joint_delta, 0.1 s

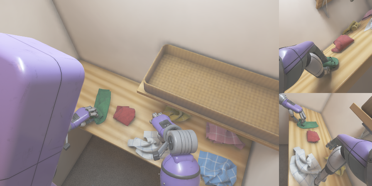R joints 23 20 -6 128 44 -97 -21, 380 -130 963, 0 0 -100, 65 76 0, 96, tips 15 -12 123, 21 106 124, 4 107 125, -13 107 122. L joints -13 33 -10 111 26 -9 -2, 363 200 820, 47 -18 -86, -81 30 -50, 9, tips 16 -37 122, 21 -60 124, 4 -62 124, -12 -59 122. Torso joints 505. Base. Camera 132 -212 1748, 42 26 -87, 44 -90 -5

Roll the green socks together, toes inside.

Rt500500500i500500500m500500500r500500500 L502500498497500501500508t499507502i500496501m500498501r500495500 B500500500
